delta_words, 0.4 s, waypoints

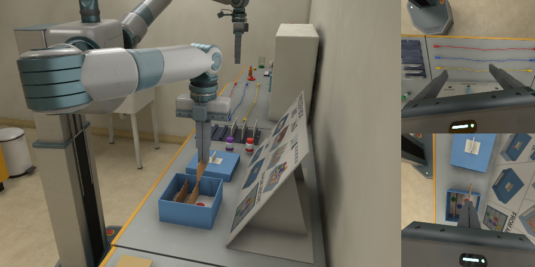R 5 404 758, 0 100 1, 97 0 -26, 1. L 172 296 1561, 0 100 0, 8 0 100, 128. Base. Camera 539, 0 40 92, 100 1 0

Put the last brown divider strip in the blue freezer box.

R down 21 near 50 tipnear 1 close 1 L right 0 tipaway 0 B500500500
